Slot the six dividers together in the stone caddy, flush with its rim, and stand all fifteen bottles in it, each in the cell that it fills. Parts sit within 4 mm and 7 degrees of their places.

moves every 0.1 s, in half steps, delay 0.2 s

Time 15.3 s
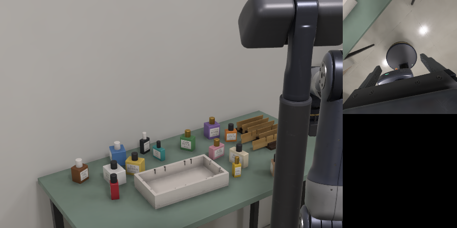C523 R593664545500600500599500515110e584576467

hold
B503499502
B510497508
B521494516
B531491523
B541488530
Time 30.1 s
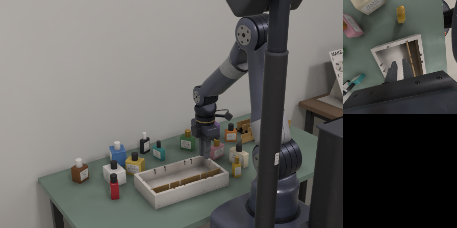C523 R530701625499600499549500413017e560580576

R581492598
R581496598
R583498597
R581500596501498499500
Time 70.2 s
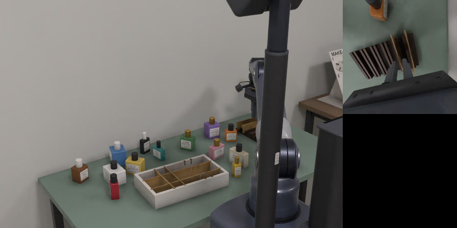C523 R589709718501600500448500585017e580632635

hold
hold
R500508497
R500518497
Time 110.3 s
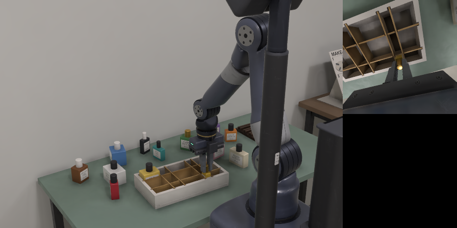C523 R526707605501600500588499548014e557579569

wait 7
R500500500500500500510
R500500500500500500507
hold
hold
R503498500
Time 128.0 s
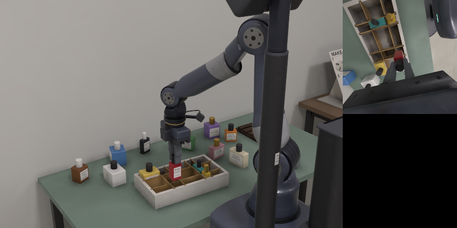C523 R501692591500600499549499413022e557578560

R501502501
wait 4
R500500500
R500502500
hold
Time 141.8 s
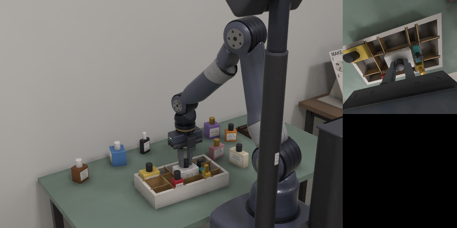C523 R509705609501600500587500548023e549582572

R501508499
R503508500
R503506500
hold
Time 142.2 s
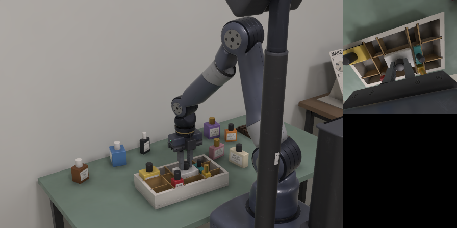C523 R509707609500600500587500548023e548582574

hold
R501498501
hold
hold
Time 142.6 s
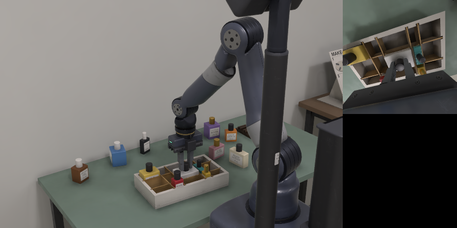C523 R509707609500600500587500548023e548582574

R501498499
R501500499500500500510
R501500499500500500506
R503498500
R503486500
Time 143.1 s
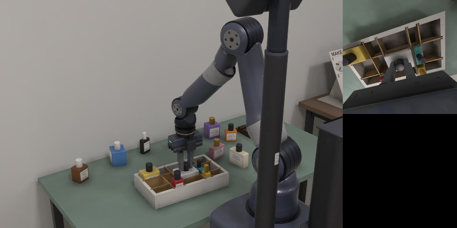C523 R509707609500600500587500548033e548582574

R501474501
R505466507
R511462518500498500508
R525468544500496500500
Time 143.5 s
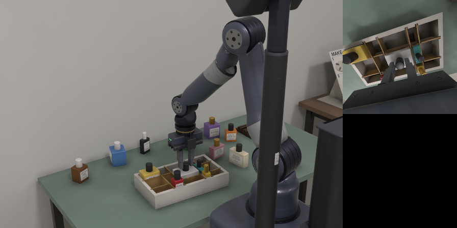C523 R509702610500600500587500548029e551581571

R543476572500492500500
R554484593500490500500
R559492603500490500500
R563498609500490500500
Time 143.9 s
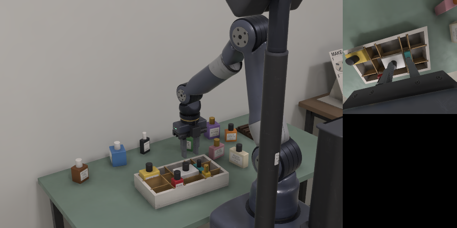C523 R516697621500600500585500552037e555581574

R563502607501488499500
R562508605501488499500
R559512603501490499500
R551516585501492499500
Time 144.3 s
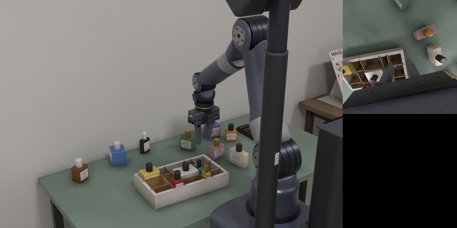C523 R530697644500600500581500559037e557585587

R540520567501492499500
R524520542
R513518522
R506510508
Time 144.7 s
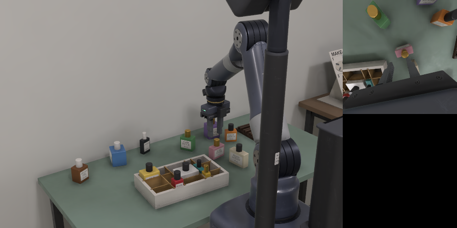C523 R540701661500600499577500564037e559590598

hold
R501500499500498500500
hold
hold
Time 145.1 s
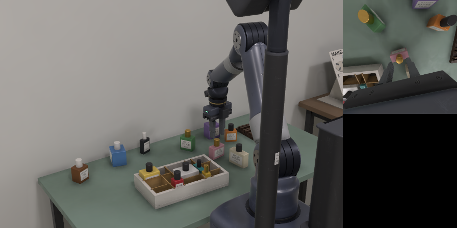C523 R541703663501600499576500565037e559591600

R500508500
R500520500
R500532500
R501534499
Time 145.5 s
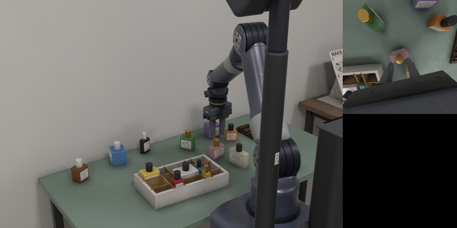C523 R541705663501600499576500565037e558592601

R501530499
R501520499
R501508499
hold
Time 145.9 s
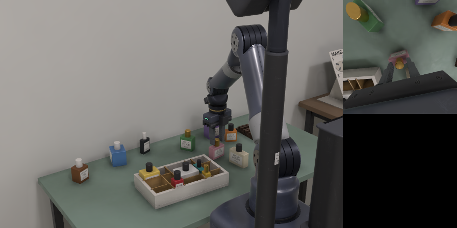C523 R541711663501600499576500565037e557595604

hold
R501500499500498500463
hold
hold
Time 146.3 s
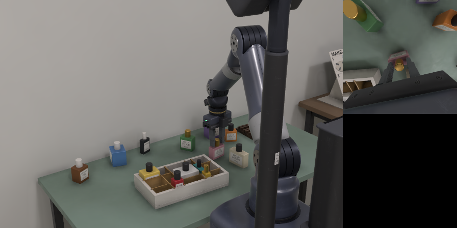C523 R541712663501600499576500565032e557595605

hold
hold
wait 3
R499484499
R498466496
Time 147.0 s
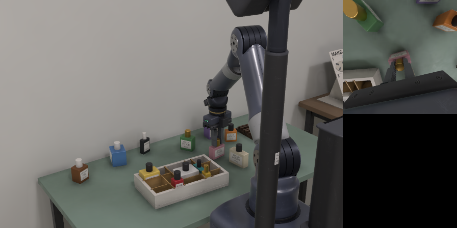C523 R542712663501600499576500565022e557595605

R493440486501502501500
R484420473
R470414449500504500500
R459422432499506499500
